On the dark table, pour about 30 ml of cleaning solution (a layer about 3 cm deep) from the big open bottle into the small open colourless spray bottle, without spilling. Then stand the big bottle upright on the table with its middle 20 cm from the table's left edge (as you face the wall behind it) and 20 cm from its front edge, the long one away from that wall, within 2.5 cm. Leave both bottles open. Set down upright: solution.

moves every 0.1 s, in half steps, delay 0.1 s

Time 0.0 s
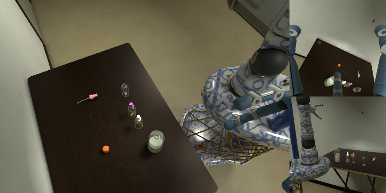C561 R547578275416531456454502589142t500418647i571541647m429541647e621551381

hold
R499506502500502500500t500506500i495497500m505497500
R497518505500504500500t500512500i490494500m510494500
R494542510501508498500t500511500i490494500m510494500
R491566515501512498500t500508500i495497500m505497500
R488584519501514498500t500504502i492496502m508496502
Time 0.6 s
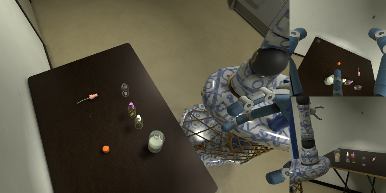C561 R546584277414532459458502591124t500430647i561535647m439535647e621551380

R486596522502516497500t500496500i499499500m501499500
R485600524502518497500t500499499i499499499m501499499
R485602521502518497500t500501499
R485602521502518497500t500505500i495498500m505498500
R485602521502520497500t500516501i481489501m519489501
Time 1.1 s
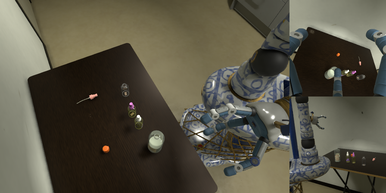C561 R542609282410534473472502596119t500431647i558533647m442533647e619549370

R485602524502520497500t500501500i501501500m499501500
R485602524502518497500t500497499
R485600524500518496500
R485600524500518496500
R486600527502518497500e461526403
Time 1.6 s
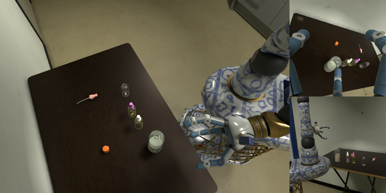C561 R538636289408537489488501599116t500433647i557533647m443533647e610549349

R487600529502518497500
R489600529500516496500
R488600530500516496500
R487600532500516496500
R487598532500516496500
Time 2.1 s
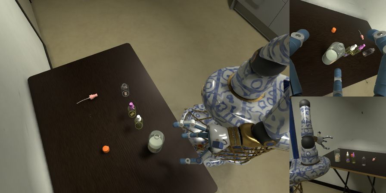C561 R535662297408539503504501600118t500433647i558534647m442534647e599559323

R489596533500514496500
R488592530499512497500
R490580527501512498500
R491564523501510498500
R492546516499506497500
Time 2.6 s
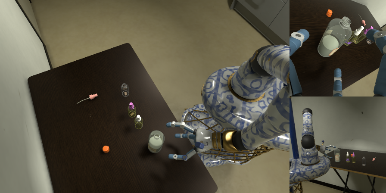C561 R532686305410541515516500599118t500433647i558534647m442534647e588577303

R492530509499504497500
R495514504
hold
R500500500
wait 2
R494502501
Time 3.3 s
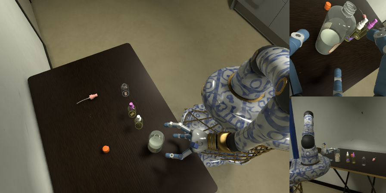C561 R531692307411542517518500598118t500433647i558534647m442534647e584584299

R485506502
R470514503
R456520506
R453524508
R454520509t500502500e478522498
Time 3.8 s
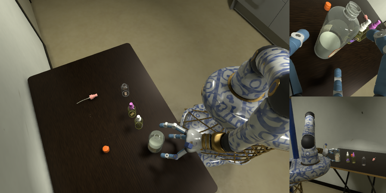C561 R525694308411542517519500598118t500433647i558534647m442534647e580587299

R465516507t500506500i496498500m504498500
R476510504
R489506503i496498500m504498500
Rt500499500
Rt500506501i490494501m510494501
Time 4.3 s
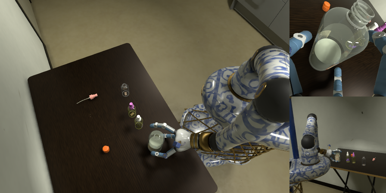C561 R517698309411542517519500598109t500438647i555532647m445532647e576591299

Rt500502500i496498500m504498500
Rt500503500i497498500m503498500
Rt500501499i497498499m503498499
Rt500502500
Rt500503500i496498500m504498500
Rt500504500i496497500m504497500
Rt500504500i496497500m504497500
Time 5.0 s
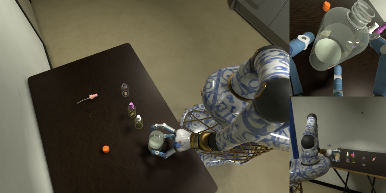C561 R517698309411542517518500598093t500443647i546527646m454527647e576591299

Rt500504500i496497500m504497500
R499500502t500504500i496498500m504498500
Rt500504500i496498500m504498500
Rt500498500i496498500m504498500
Ri496498500m504498500
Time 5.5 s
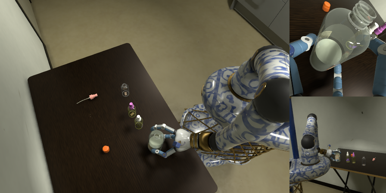C561 R517698309411542517518500598081t500449647i541523647m459523647e576591299

Ri496498500m499500500
Rt500499500i496498500m499500500
Ri496497500
Ri496497500
Ri496497500
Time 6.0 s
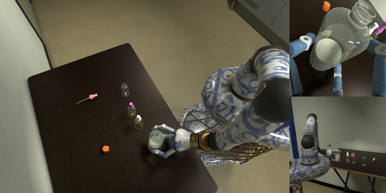C561 R517698309411542517518500598078t500446647i535520647m460523647e576591299

Rt500501500i499500500m501500500
Rt500508499i491495497m510494498
Rt500516498i483490494m519489495
Rt500520497i478487491m523487493
Ri482488493m518488495
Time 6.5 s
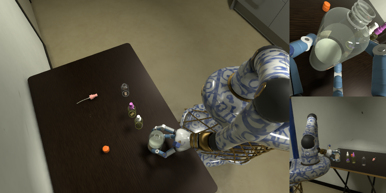C561 R517698309411542517518500598068t500448646i529518645m466521646e576591299

Rt500523496i484487493m515487495
Ri486487494m513486495
Rt500522497i487486495
R500498500
R501490503503500499500t500521497i488485494m512485496
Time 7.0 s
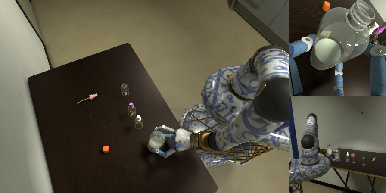C561 R517698309411543517518500598061t500450646i524517645m471520645e576590299

R503482507508502498500
R506476520517502496500i490484494m510485496
R509474531524502491500
R508472545528502489500
R504472554529502487500i492483494m509486495
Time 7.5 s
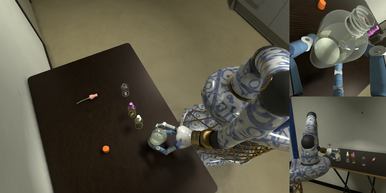C561 R518694313413544522519488597059t500449646i523516645m472518645e578586302

R500472561529502487500
R495474561526502488500
R494480548520500491500i493483494m508486495
R495486530511500493500
R496492514i494483494m507486496
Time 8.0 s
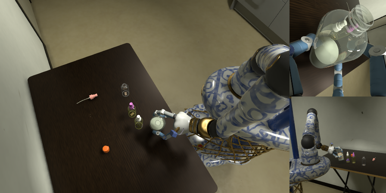C561 R518688328418546534517464592059t500448646i523515645m472517645e578578308

hold
R500500500502500501500i495483495m506486497
hold
hold
R501492506504500498500i495484495m505486496
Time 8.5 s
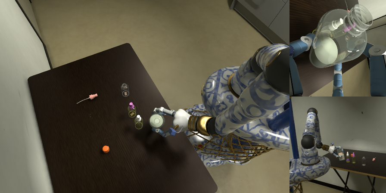C561 R517687330418546535517461591059t500447646i523514645m472517645e578577309

R500486514510498495500
R494484536520496491500
R483486558526494488500
R471484578530492486500
R460480591531490484500
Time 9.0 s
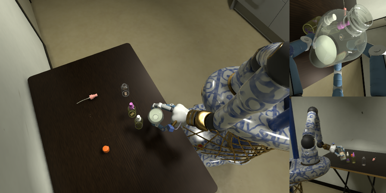C561 R516684337420546539511449585059t500447646i523514645m471516645e577575312

R453476595528488485500e476486539
R447474594527488486500e476486542
R443476592525488487500e474490545
R440476593525488487500
R437476590525486487500
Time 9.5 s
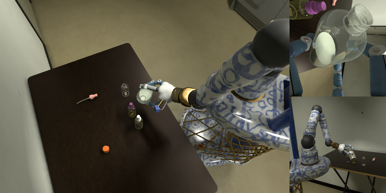C561 R503679361422547542495428570059t500447646i523514645m471516645e570572323

R434478588525484487500
R432484587525484487500
R432490583527482486500
R436498573527480486500
R443508561528478485500
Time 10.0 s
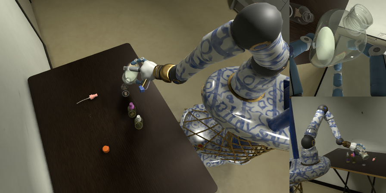C561 R486675384422547542477416549059t500447646i523514645m471516645e561573335

R454520547528478485500
R464530536527480486500
R473536521525482490500
R482536510522484490500
R492534502517488492500
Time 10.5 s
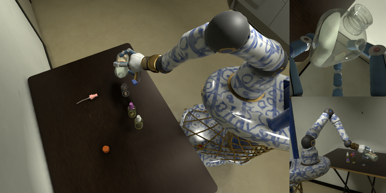C561 R474681396421546539459411522059t500447646i523514645m472516645e551582339

R496528500513492494500t500525496i483490492m517491493
R498520499509494496500
R501512498507496497500e492518486
hold
Rt500525496m513489494
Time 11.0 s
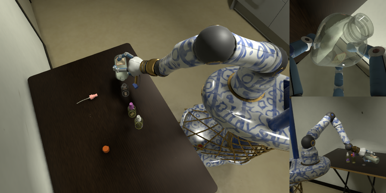C561 R473688396420546538453412508055t500448646i519516644m476518644e546590336

R500500500
hold
hold
hold
hold
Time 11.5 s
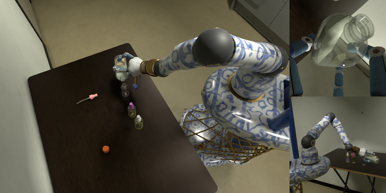C561 R473688396420546538453412508055t500449646i519517644m476518644e546590336

hold
hold
hold
hold
hold
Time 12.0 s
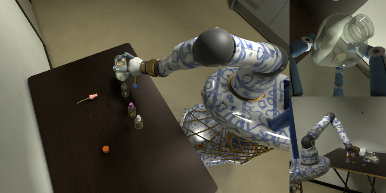C561 R473688396420546538453412508055t500449646i519517644m476518644e546590336

hold
R501498498503500499500
R504498498506500501500
R507500497509500501500
R508500495512500503500
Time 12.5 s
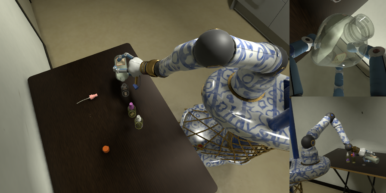C561 R473688396420545539453412506055t500449646i519517644m476518644e546591335

R506500494512500503500
R504500498511500502500
R501498498506500501500
R500498500504500500500
hold
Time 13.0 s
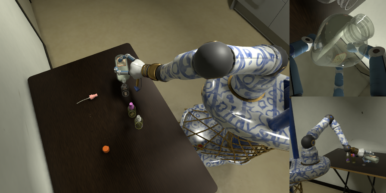C561 R474688395419540543455411498055t500449646i519517644m476518644e546595329

hold
hold
hold
hold
hold
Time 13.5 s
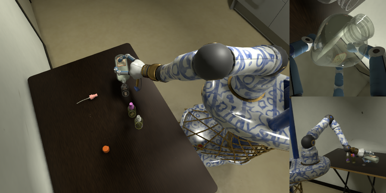C561 R474688395419540543455411497055t500449646i519517644m476518644e546595329

hold
hold
R501500498502500501500
hold
R500500500504500500500
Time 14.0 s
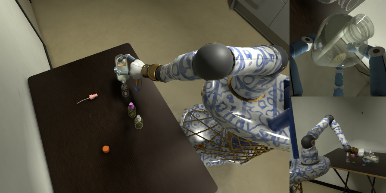C561 R474688395419539543455411497055t500449646i519517644m476518644e546596328

R500498500507500500500
R499496497509500501500
R501494498508500503500
R501496498506500501500
R500496500504500500500
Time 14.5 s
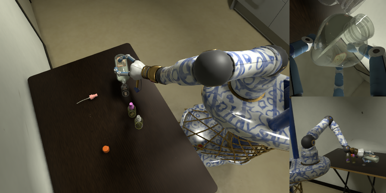C561 R474688395419536546456411492055t500449646i519517644m476518644e546598325

R500496500
R500496500502500501500
hold
hold
hold
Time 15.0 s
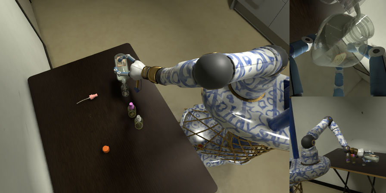C561 R474687395418535546456411489055t500449646i519517644m476518644e546599324

hold
hold
hold
hold
hold
